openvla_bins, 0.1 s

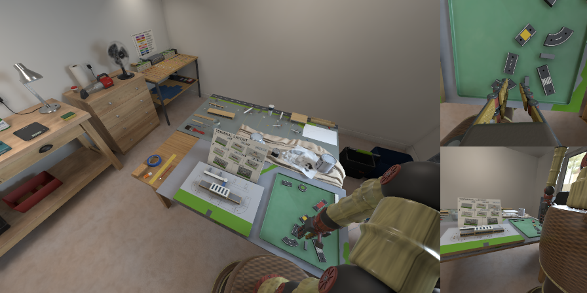R 446 473 831, -1 67 74, 94 25 -21, 28. Base. Camera 1049, 0 -68 -73

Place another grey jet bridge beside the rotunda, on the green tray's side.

135 140 132 128 131 131 55 128 128 128
